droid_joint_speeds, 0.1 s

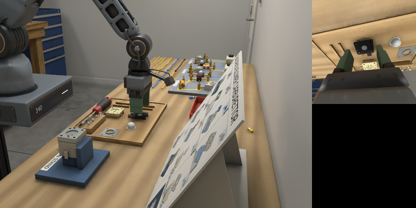R joints -5 33 111 0 36 8, 486 34 872, 0 0 -100, -6 -100 0, 62. Torso joints 504. Base. Camera 707 -832 1221, -18 92 -36, 98 20 1

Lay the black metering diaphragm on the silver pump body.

[0.01, 0.15, -0.01, 0.00, -0.14, -0.01, 0.34, 0.000, 0.000, 0.000, 0.00]
